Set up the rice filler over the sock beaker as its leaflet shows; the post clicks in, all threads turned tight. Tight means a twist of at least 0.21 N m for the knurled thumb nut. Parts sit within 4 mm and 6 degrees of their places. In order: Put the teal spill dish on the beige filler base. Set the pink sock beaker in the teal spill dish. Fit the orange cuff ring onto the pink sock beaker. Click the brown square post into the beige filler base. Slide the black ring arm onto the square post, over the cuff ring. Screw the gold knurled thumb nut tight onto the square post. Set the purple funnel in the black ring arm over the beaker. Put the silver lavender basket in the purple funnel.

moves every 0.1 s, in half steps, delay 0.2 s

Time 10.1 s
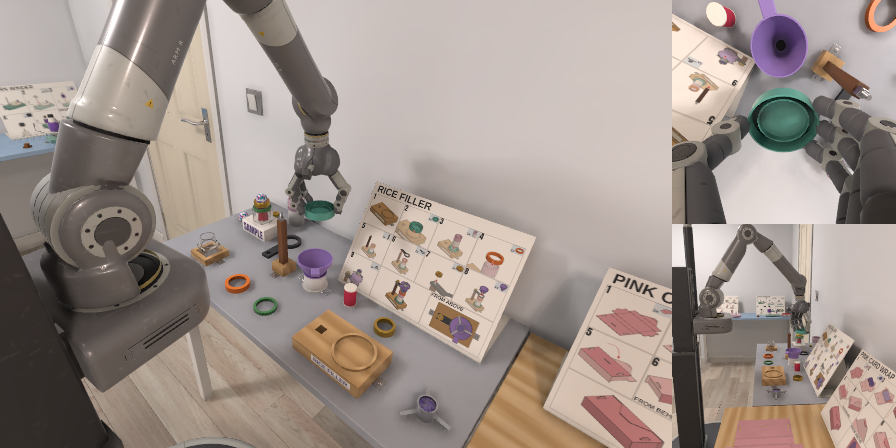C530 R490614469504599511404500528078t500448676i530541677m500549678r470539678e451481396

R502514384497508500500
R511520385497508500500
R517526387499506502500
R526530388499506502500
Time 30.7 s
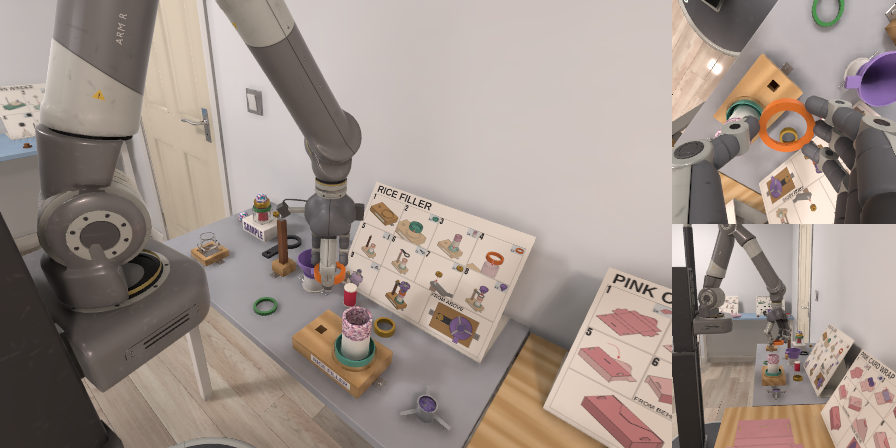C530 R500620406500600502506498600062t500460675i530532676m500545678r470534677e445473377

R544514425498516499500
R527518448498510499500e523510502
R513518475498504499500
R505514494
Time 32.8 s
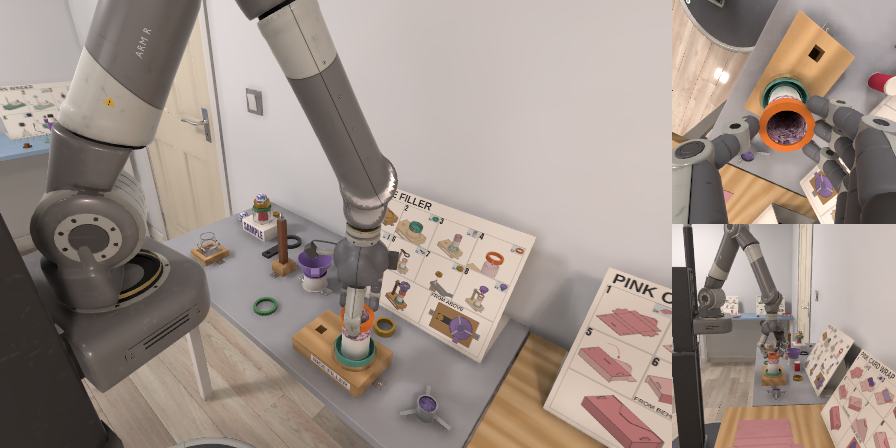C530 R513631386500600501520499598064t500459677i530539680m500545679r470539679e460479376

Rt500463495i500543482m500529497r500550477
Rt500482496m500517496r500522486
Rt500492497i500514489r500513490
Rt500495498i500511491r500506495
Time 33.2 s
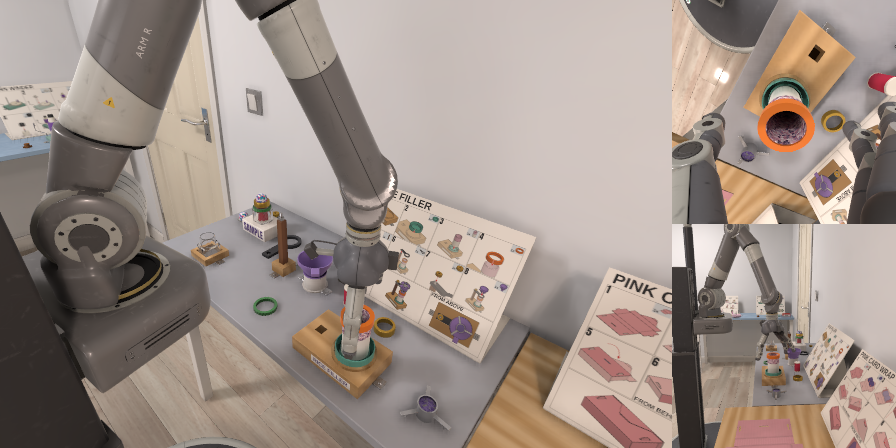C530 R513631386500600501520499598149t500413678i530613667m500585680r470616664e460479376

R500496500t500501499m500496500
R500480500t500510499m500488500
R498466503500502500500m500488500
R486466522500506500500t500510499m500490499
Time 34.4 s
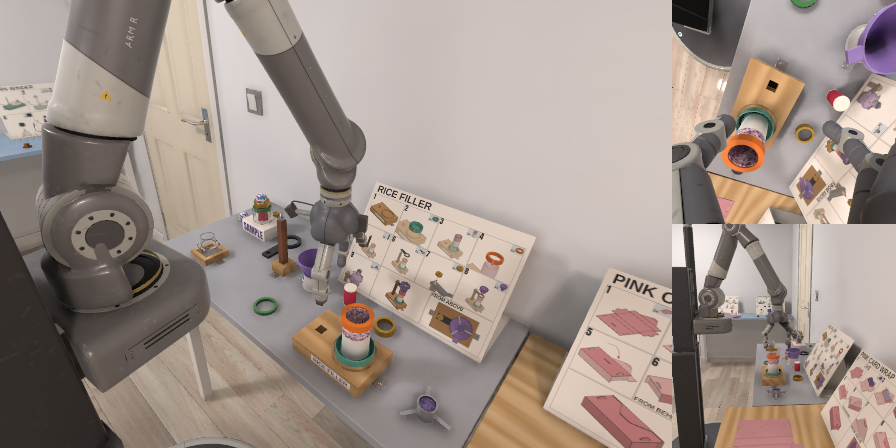C530 R499624409500600501535499594101t500431676i530625657m500556678r470624657e448475381

R459508574500514500500t500510500m500488500
R459508574502514501500t500510500m500488500
R458510573502512501500t500510500m500495500
R458512573500512500500t500509500m500495500
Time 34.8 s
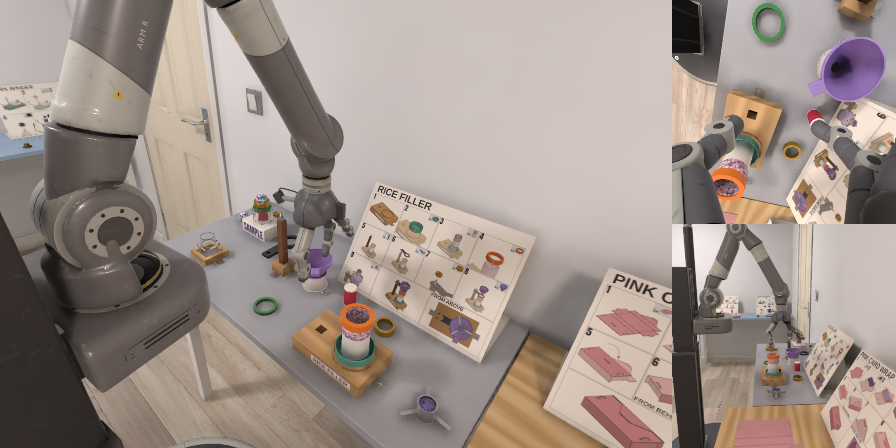C530 R490626426500600500544500590076t500442676i530625657m500541678r470624657e445476388

R459512574500512500500t500512500m500496500
R459512574502514501500t500512500
R458514573502514501500t500512500
R458514573500512500500t500501499i500499501m500496499
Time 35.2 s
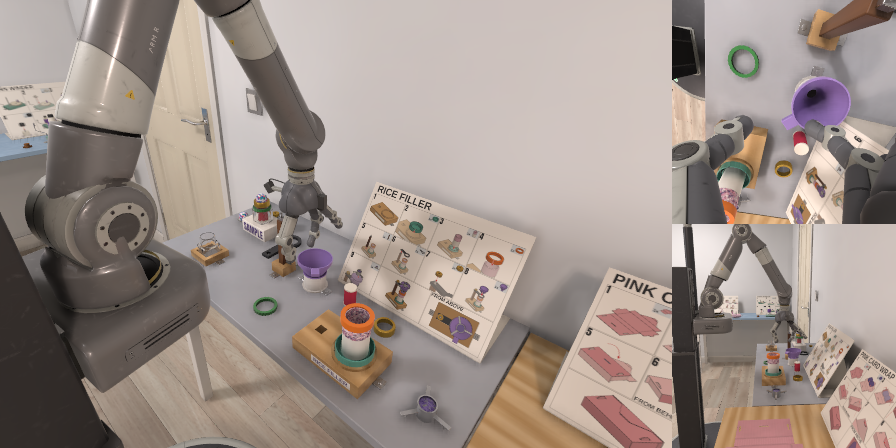C530 R481628443500600500553500585058t500453676i530625657m500534678r470624657e443479397

R458516573500512500500t500505499i500495504m500489498r500496504
R460520572501512498500t500501500i500500501m500499500r500501500
R463522569503512500500t500508499i500498502m500494498r500497502
R469524554502510501500t500503500i500503498m500506501r500501499
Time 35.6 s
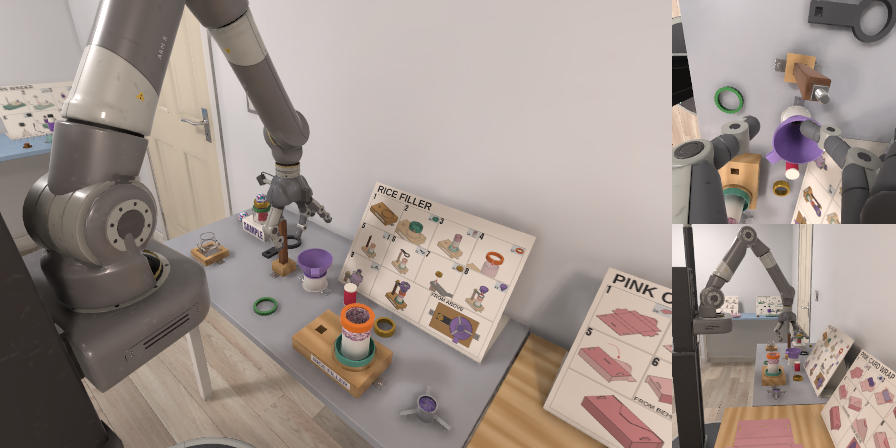C530 R471632459500600499562501579044t500460675i530622659m500527677r470623658e439483408

R479524536502506501500r500503497
R489516519t500500501r500503497
Rr500505496
hold
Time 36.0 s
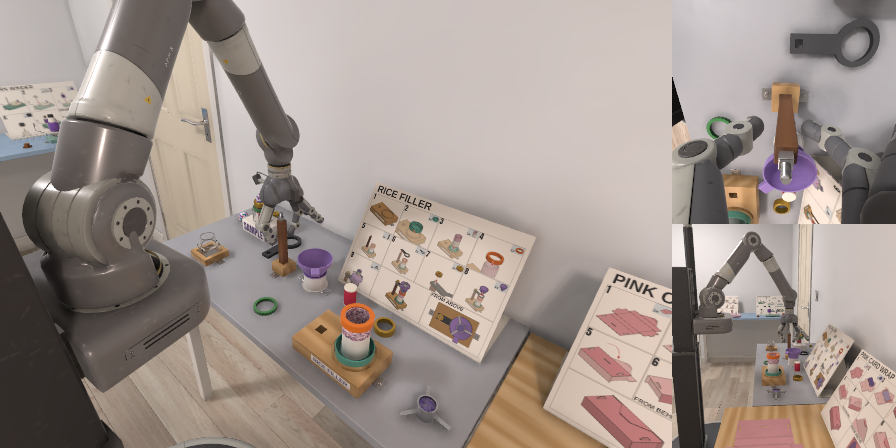C530 R465637470500600499567501575044t500464675i530625657m500532678r470621660e437489417

hold
hold
hold
R502518501500502500500t500509500m500492500r500501499
R503536500t500512500m500488500
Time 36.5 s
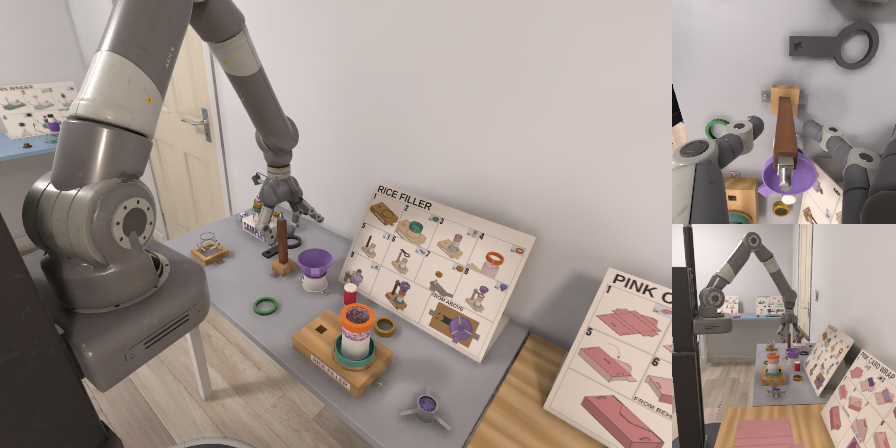C530 R465637470500600500566500575045t500464676i530625657m500533678r470623658e437489418

R501542498t500513500m500488500
R500534500t500502499m500498499
R500518500t500507498i500498502m500491497r500500499
Rt500501500i500499500m500499500r500502498
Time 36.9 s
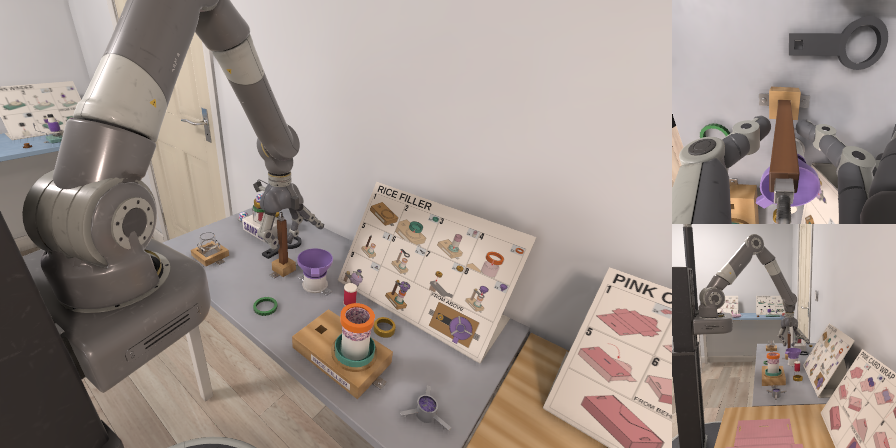C530 R465644470500600500567500574026t500474676i530625657m500523678r470623659e439493421

Rt500507498i500498502m500492498r500501499
Rt500510497i500495504m500486495r500499501
Rt500513495i500493505m500481492r500495504
Ri500492507r500492506
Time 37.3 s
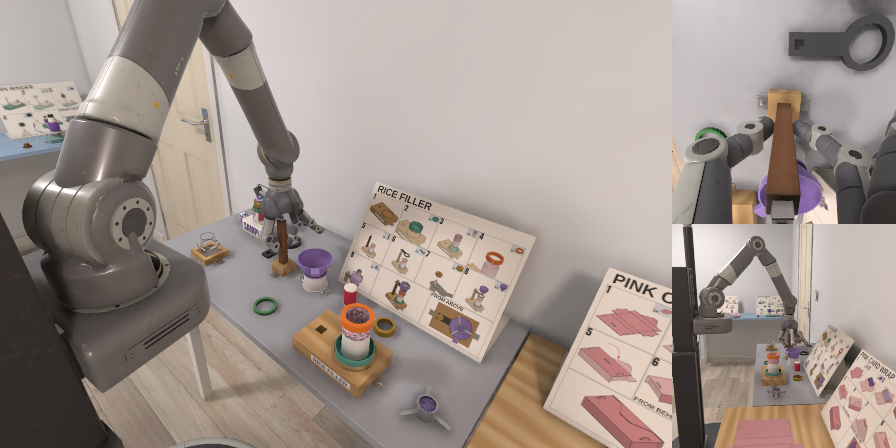C530 R465646470500600500567500574018t500477675i530621660m500519677r470620661e439494423

Rt500512496i500492506m500482493r500492506
Ri500492505r500493505
Ri500492505r500494504
Ri500492505
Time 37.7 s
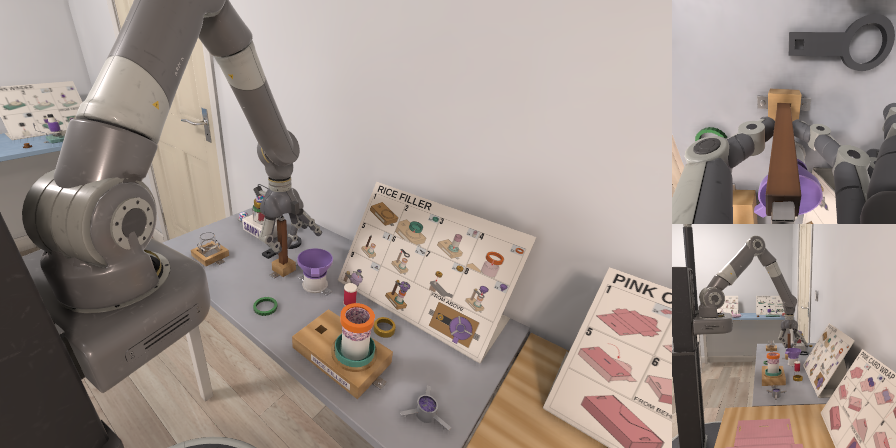C530 R465646470500600500567500574014t500479675i530613666m500517676r470613667e439494423

R500496500i500492505r500496502
R500478500
R501456498i500496502r500496502
R501430496r500495503
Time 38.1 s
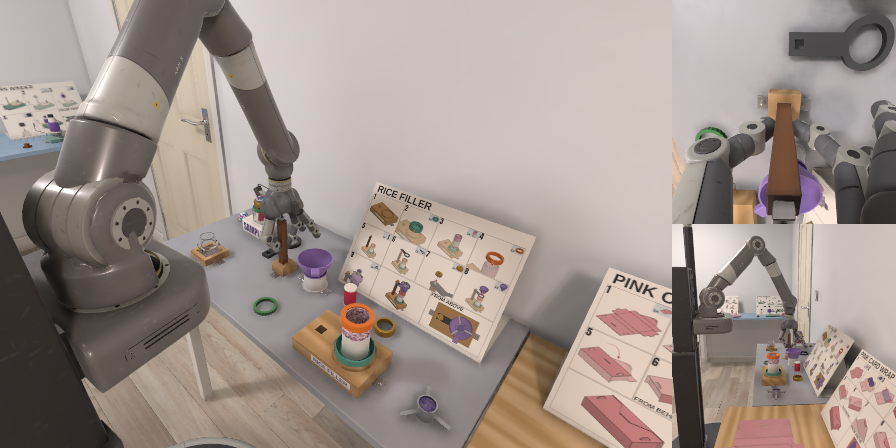C530 R465646470500600500567500574014t500480675i530603673m500517677r470606671e439494423

R504414488
R513410468i500498501r500496502
R525414444
R536434422
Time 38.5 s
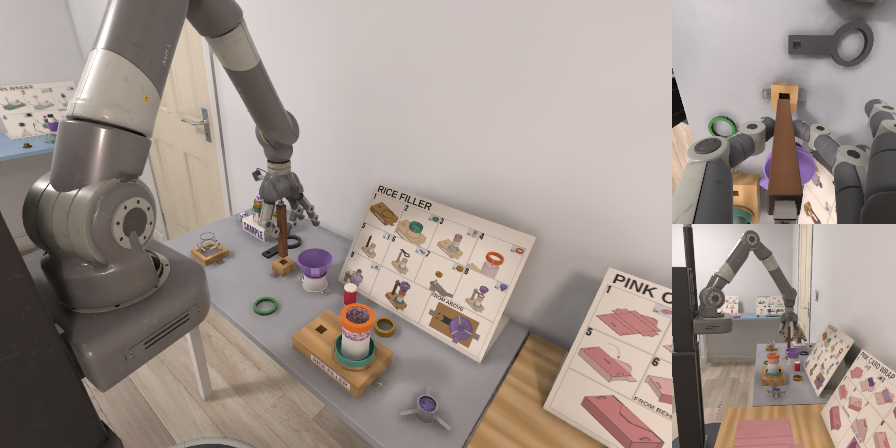C530 R466632469500600501567500574014t500480675i530599675m500517677r470601674e436486413

R542458407r500498500
R547480401
R547494396i500499500r500497501
R546506395
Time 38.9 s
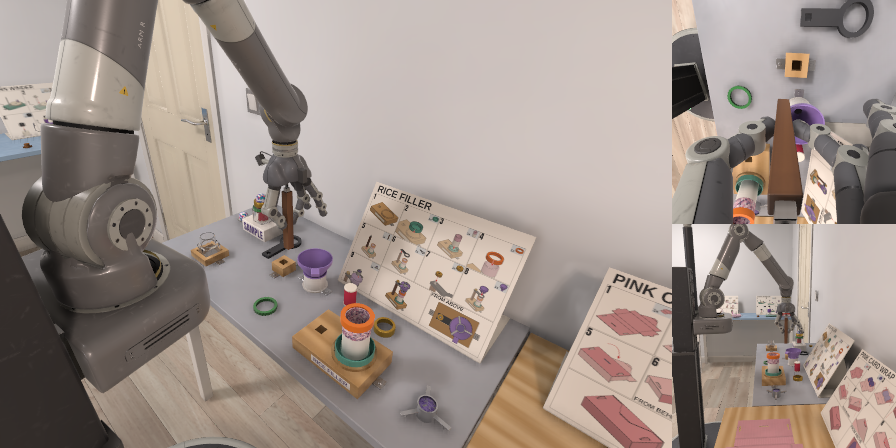C530 R473617453500600501567499574014t500480675i530598676m500517677r470598675e434476396

R546514395
R546522398i500498500
R547528401
R544538404
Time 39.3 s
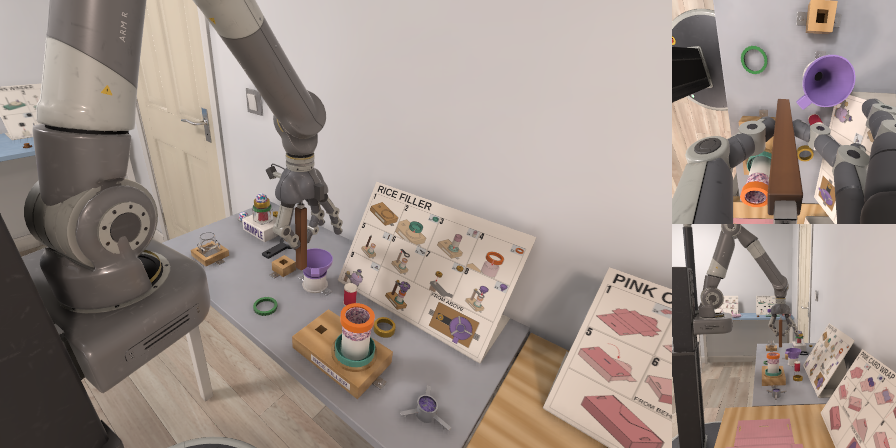C530 R483618430500600501567500574014t500480675i530596676m500517677r470595676e436473385

R539548412
R528552434
R518548461
R507534483e528516523
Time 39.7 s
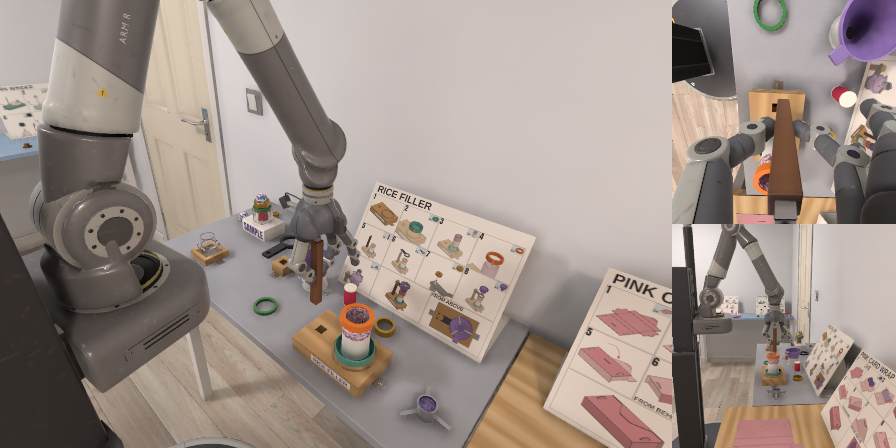C530 R493626408499600501567500574014t500480675i530594676m500517677r470595676e444475384

R501520496
R499508502
hold
R500500500
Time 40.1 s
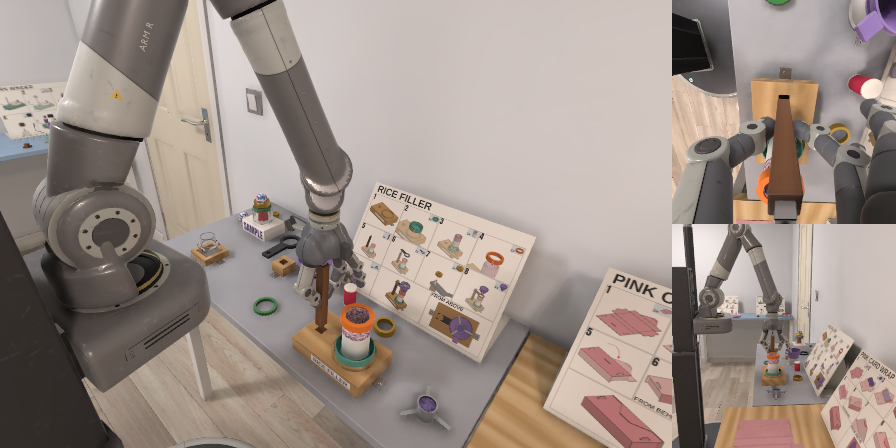C530 R495634403499600500567500574014t500480675i530594676m500517677r470595676e451478388

hold
R500502500
R500516500501500498500
R498528499
R498528499
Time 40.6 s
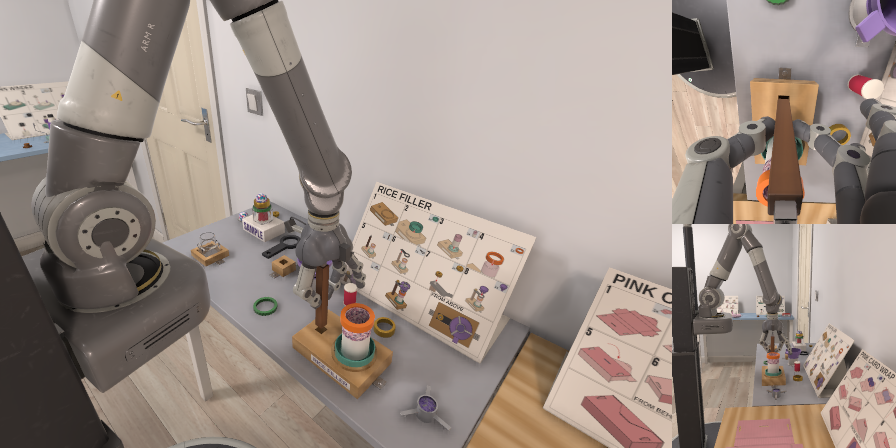C530 R495635403500600500567500574014t500480675i530594676m500517677r470595676e452478388

R500520500
hold
hold
hold
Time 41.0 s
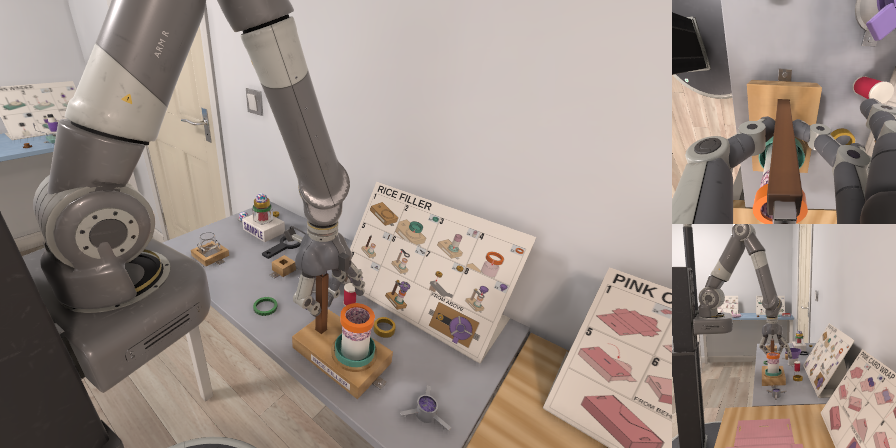C530 R495640403500600500567499574014t500480675i530594676m500517677r470595676e456481391

R500500500
R500504500
R500516500
R500530500
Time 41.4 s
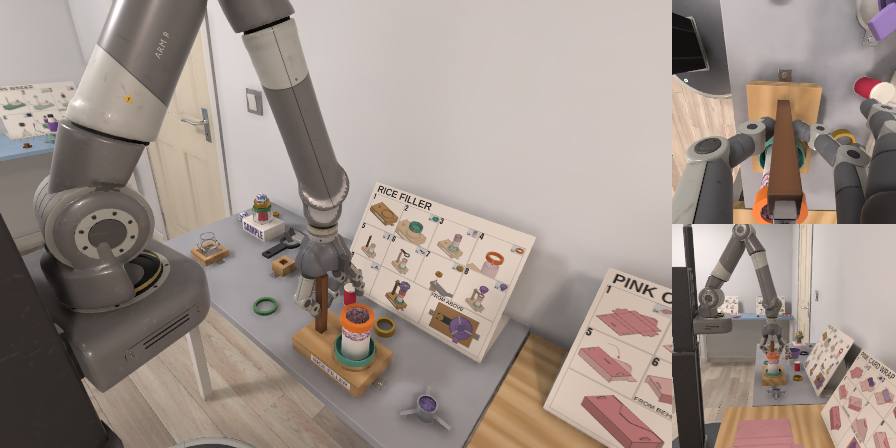C530 R495641403500600501567499574014t500480675i530594676m500517677r470595676e457481391

R500534500
R500532500
R500528500
R500530500
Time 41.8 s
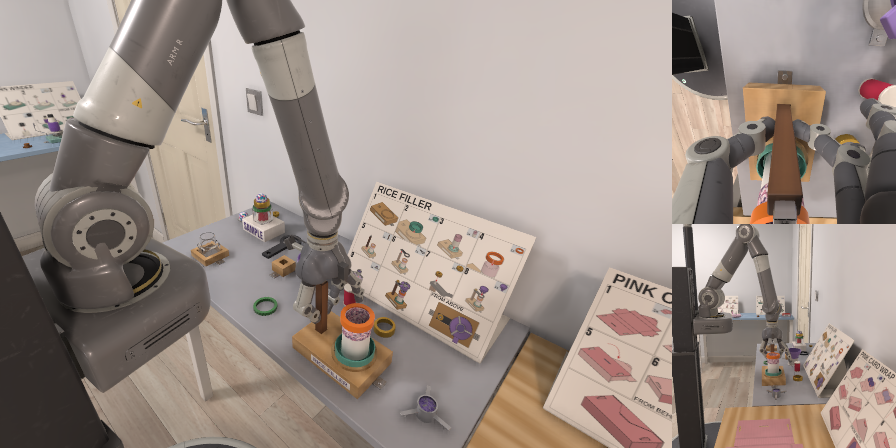C530 R495646403500600500567499574014t500480675i530594676m500517676r470595676e462484393

R498530499500500500500
R498528499
R498520499
R498510499
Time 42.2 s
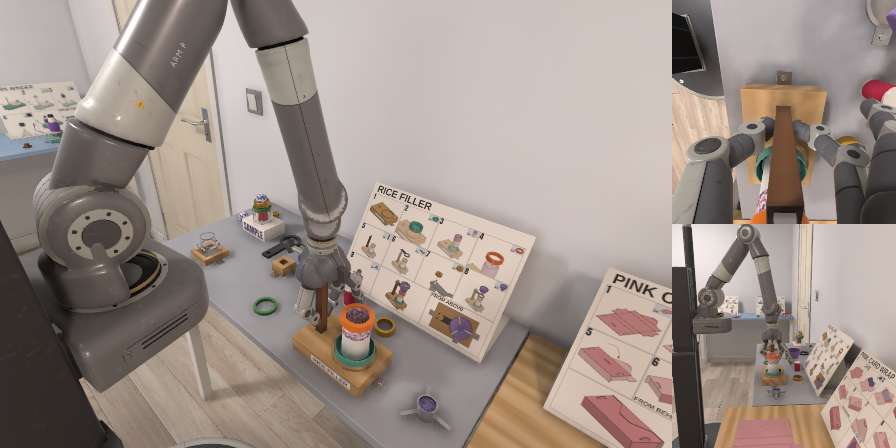C530 R495647403501600501567499574014t500479675i530594676m500517676r470595676e464485393

R498502499
R498496499
R498494499
hold
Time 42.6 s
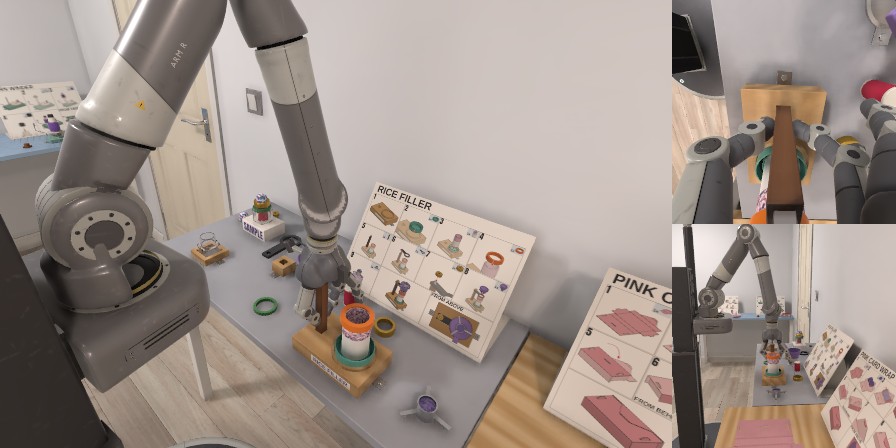C530 R495647403501600501567499574014t500479675i530594676m500517676r470595676e463485393

R500496500t500513495m500480492
hold
Rm500485494r500499500
Rt500501502i500500501m500492499
Rt500474509i500498501m500517506r500498501
Rt500452508i500497502m500548507r500497502
Rt500440501i500496502m500565501r500497502
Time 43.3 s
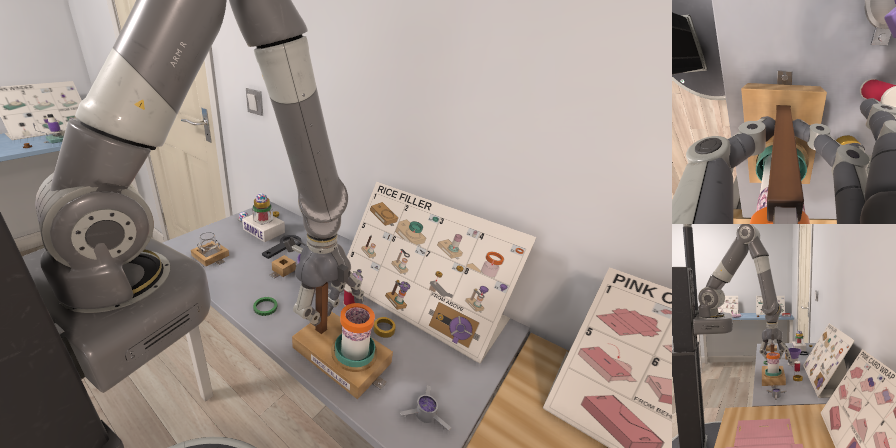C530 R495647403501600501567499574015t500479676i530595676m500518678r470594676e462485393

Rt500452494m500552495
Rt500470492m500530492
Rt500483494
Rt500490496m500506498
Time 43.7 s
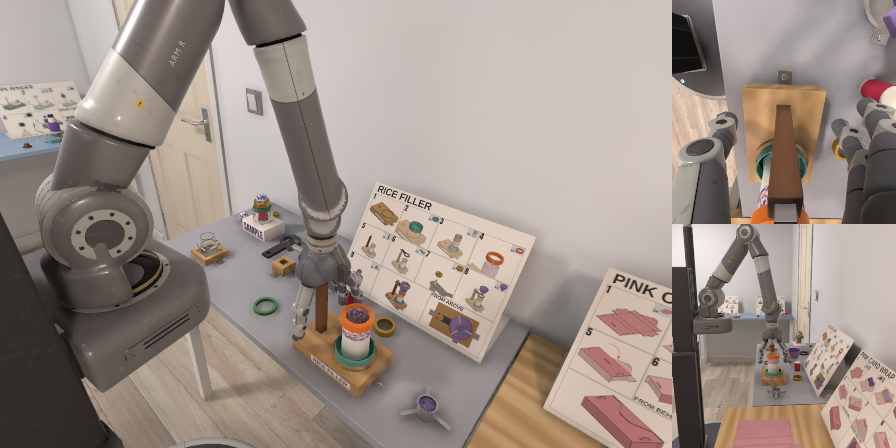C530 R495646403501600501567499574130t500424682i530591678m500577683r470591678e462484392

R500496500
R500478500t500498499
R500454500t500500499
R498434499
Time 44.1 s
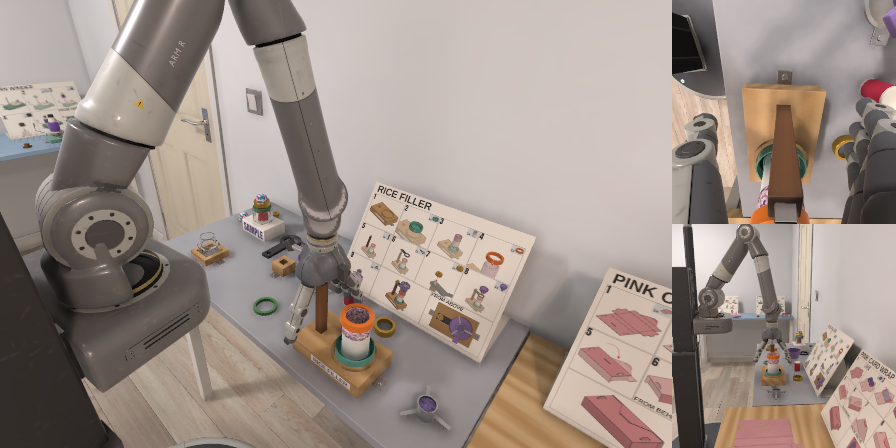C530 R495646403501600501567499574152t500408676i530591678m500591678r470591678e462484392

R500424500
R502420501t500499500
R500420500
R500424500
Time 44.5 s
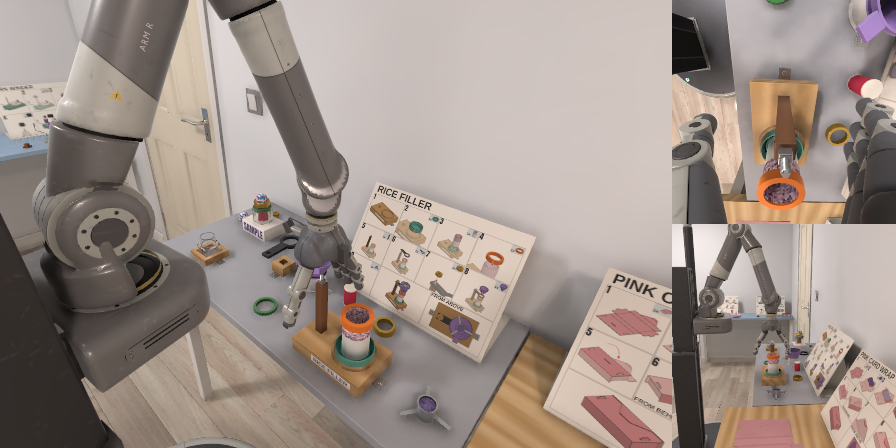C530 R495633403501600501567498574152t500408676i530590678m500591678r470591678e449477386

R500432500499498502500
R493452510499488502500
R482474522497476500500
R465492542498458499500
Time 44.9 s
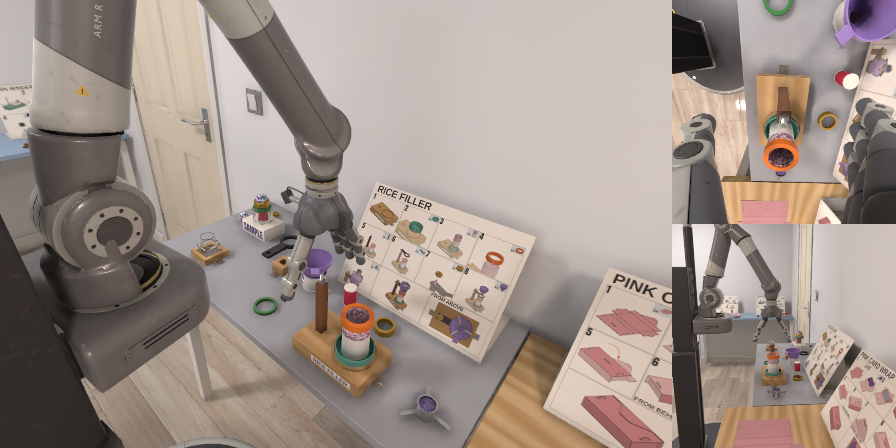C530 R495616403501600501566498575152t500407676i530590678m500591678r470591678e437471375

R454502558500440500500
R451510565500432500500
R451516568499428502500
R454518571499428502500
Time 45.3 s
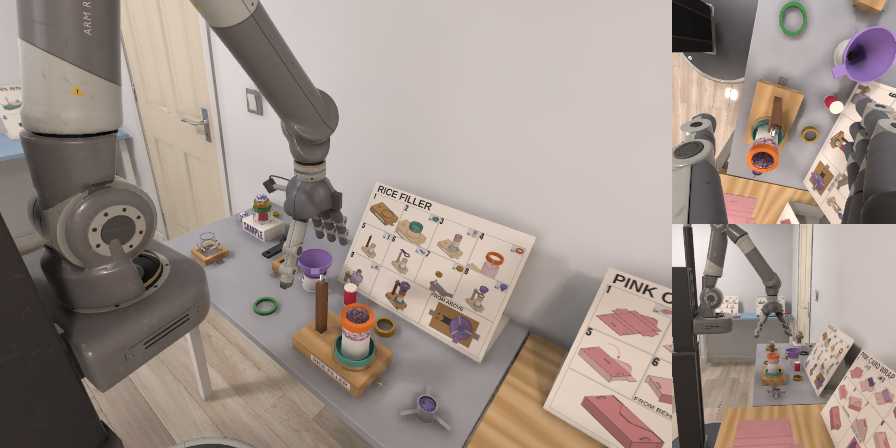C530 R488613412501600501540499592152t500407676i530590678m500591678r470591678e433470373

R458518573500428500500
R460520572500428500500
R462522574502428501500
R466524574502428501500
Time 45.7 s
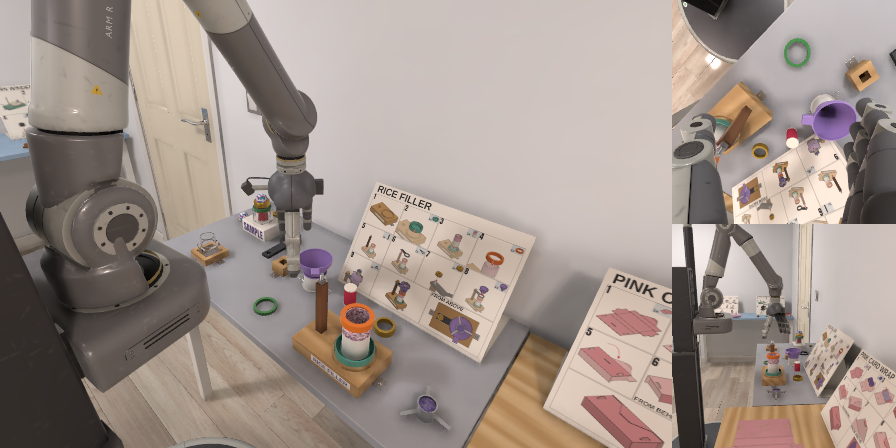C530 R477616427501600500485500599152t500407676i530590678m500591678r470591678e434472380

R469524574500428500500
R471526575500428500500
R471528578502428501500
R476528579502428501500e518528554
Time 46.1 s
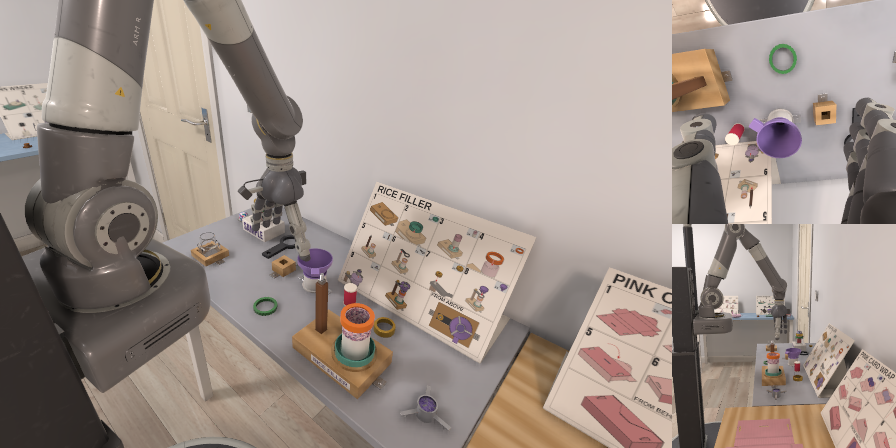C530 R470622444501600499434501575152t500407676i530590678m500591678r470591678e437475391

R478530578502428501500
R480532579502428501500
R484534580502430501500
R486536581503428500500
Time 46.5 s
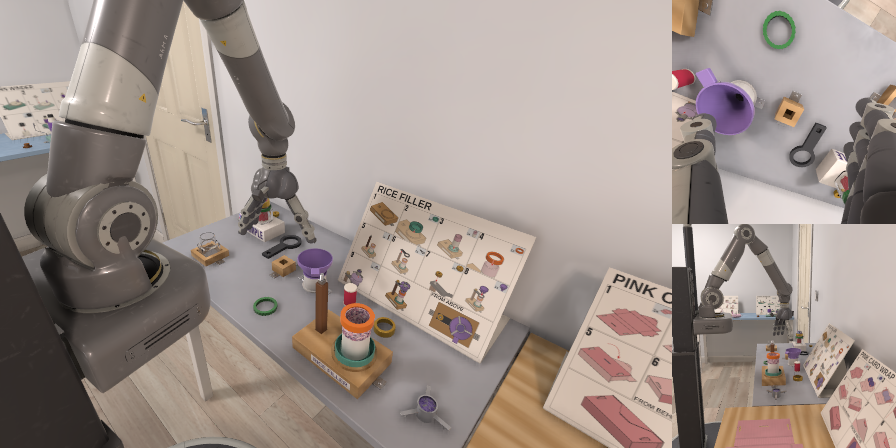C530 R464628461500600499404500527152t500407676i530590678m500591678r470591678e442482404

R488540582503428500500
R491546582500428500500
R496554581500430500500
R500566579503434500500
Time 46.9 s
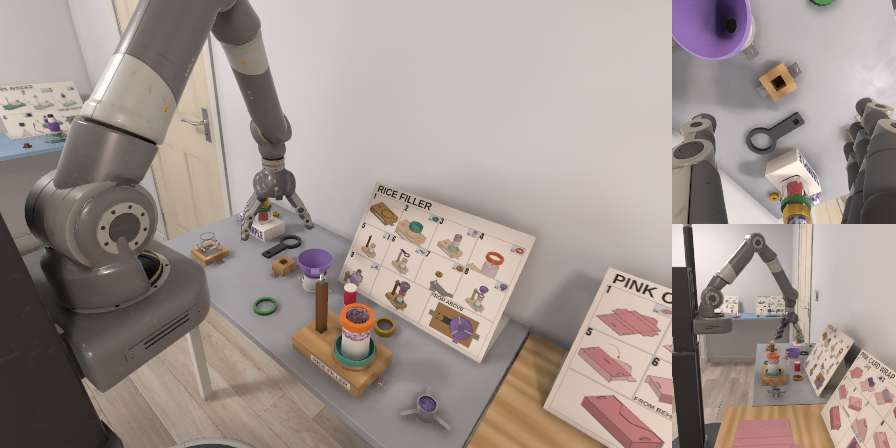C530 R460636480500600500404500471152t500407676i530590678m500591678r470591678e449492417

R501572570503442500500
R502564546503462500500
R502548521503484500500
R501524506503494500500
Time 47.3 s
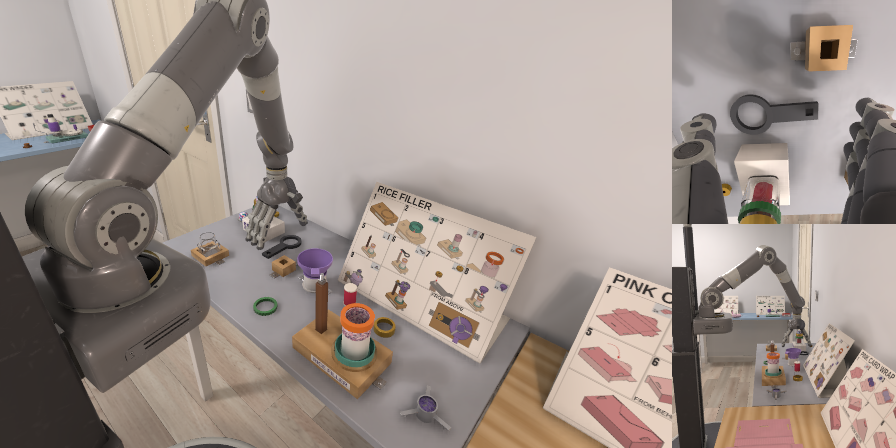C530 R460651497500600499430499428152t500407676i530590678m500591678r470591678e456509430

hold
hold
R501500498500502500500
hold
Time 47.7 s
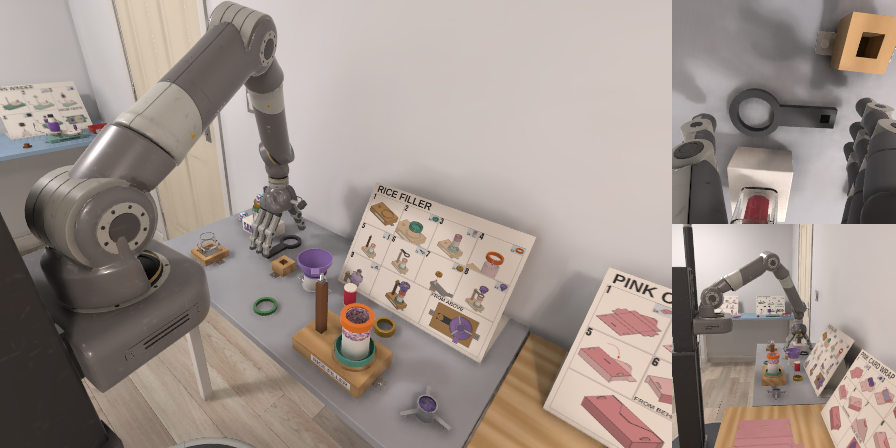C530 R460657500500600500437500422152t500407676i530590678m500591678r470591678e458515434

R500508500
R500520500
R502530501
R502530501
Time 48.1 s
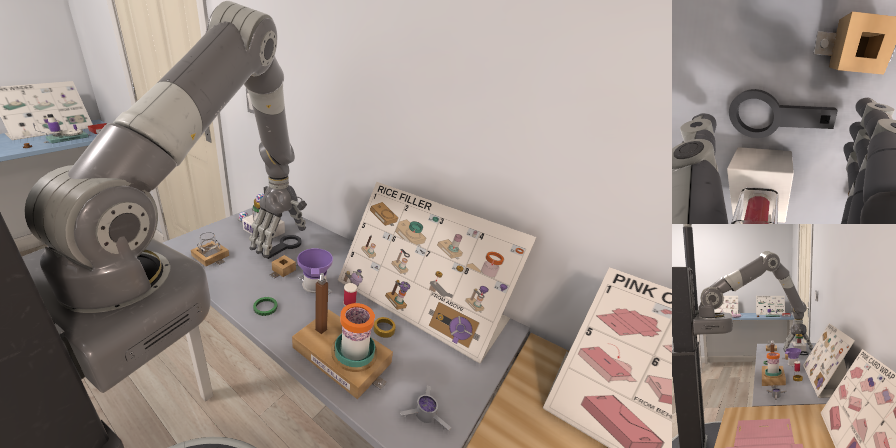C530 R460658500500600500436500423152t500407676i530590678m500591678r470591678e458515434

R500522500
hold
hold
hold
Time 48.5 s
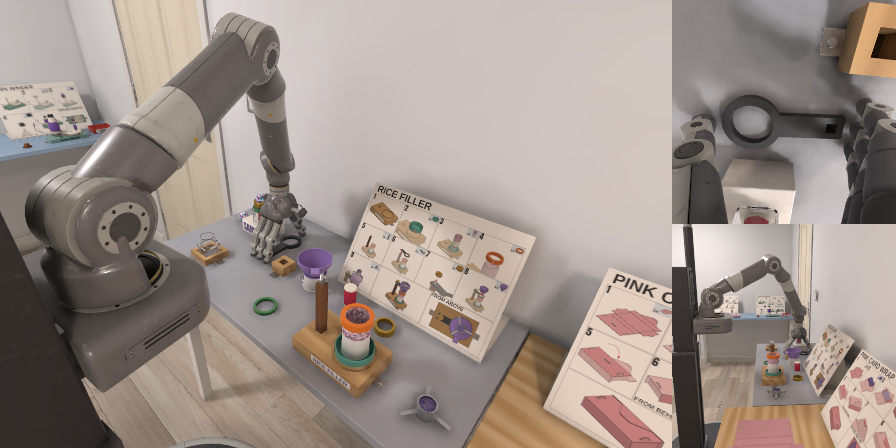C530 R460664500500600500436500423152t500407676i530590678m500591678r470591678e458519436

Rt500509500i500492500m500491500r500491500
Rt500512500i500488500m500488500r500488500
Rt500511500i500489500m500489500r500489500
Rt500503500i500502500m500501500r500502500
Rt500502503i500503501m500497503r500502501
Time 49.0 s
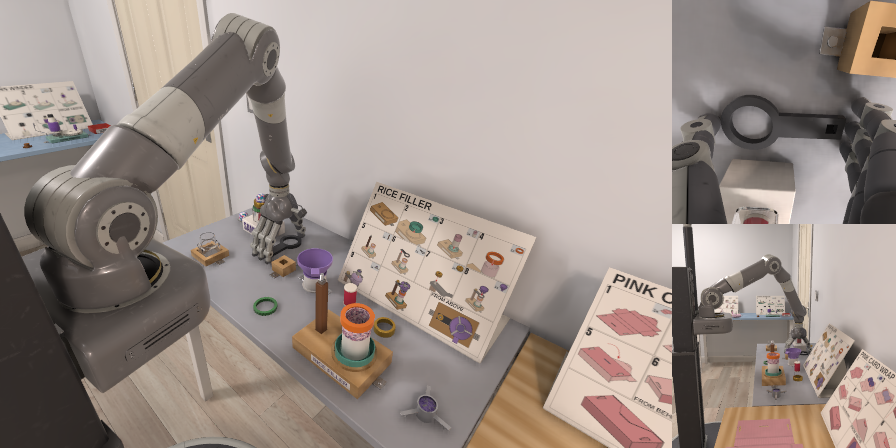C530 R460664500500600500436500423146t500414677i530583679m500583678r470583679e458519436

Rt500507504i500500501m500493503r500499501
Rt500509504i500495502r500495502
Rt500510502i500493501m500492501r500494501
Ri500495501m500491502
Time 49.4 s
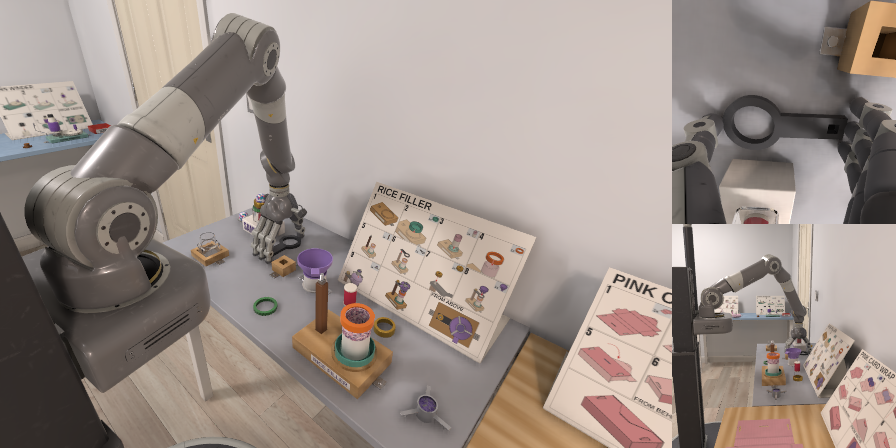C530 R460664500500600500436500423145t500416678i530583679m500584679r470583679e458519436

Rm500490503
Rt500509501m500487503
R502490501
R503468500e491476489
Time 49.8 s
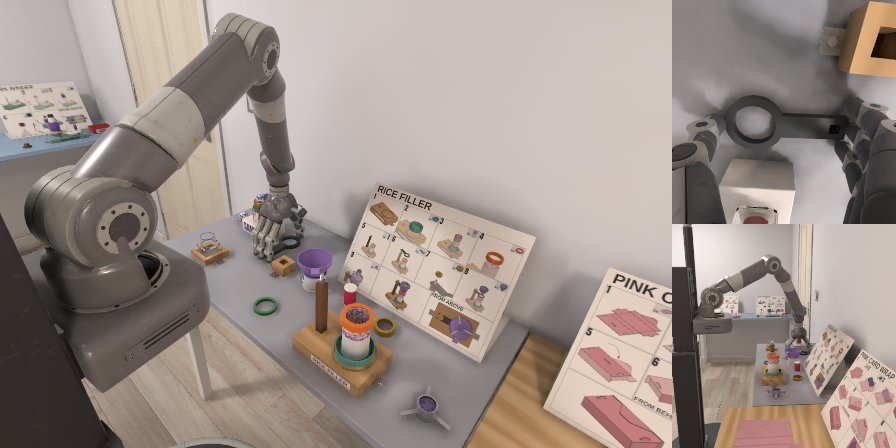C530 R460664500500600500436500423143t500418678i530579680m500585678r470579679e458519436

R509438491500504500500i500497500r500497500
R517412480500510500500
R532402466500516500500
R545406451500522500500t500510502i500498500m500485503r500498500
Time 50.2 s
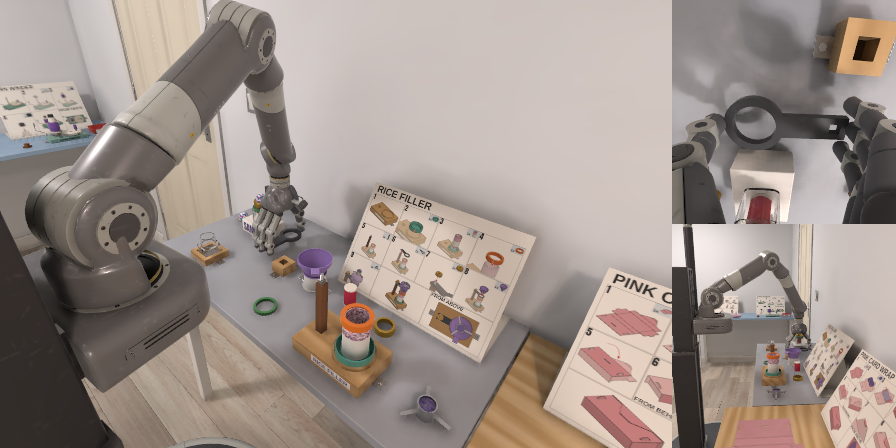C530 R461654499500600500435500424143t500418677i530576680m500585678r470576680e457514433

R552418439499530502500
R554428428499534502500
R557438420497538500500
R559444414498540499500
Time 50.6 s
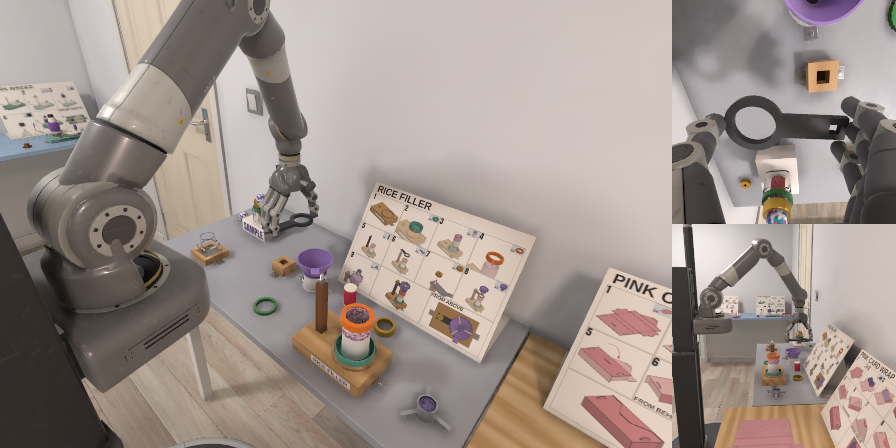C530 R471634487500600501421500439143t500419677i530574680m500584677r470574680e458498419

R557452410500540500500
R556458405499542502500
R554464401497544500500
R550468400497544500500i500499500m500484503r500499500
